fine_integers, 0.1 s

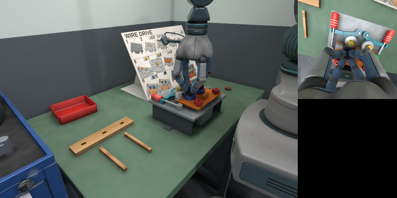R 340 3 132, 1 0 -100, -62 -78 0, 18, tips 0 -18 157, 18 0 158, 0 18 157, -18 0 157. Base. Camera 133 524 364, 52 -72 -45, -82 -58 -1
34016,287,13212,29647,-10332,122,1751,0,-1819,15733,1847,0,15759,0,1833,15744,-1782,0,15721,0,0,0

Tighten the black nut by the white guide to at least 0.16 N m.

34034,282,12883,29542,-10567,54,1710,0,-1866,15760,1972,0,15830,0,1719,15781,-1728,0,15679,-3,0,-4
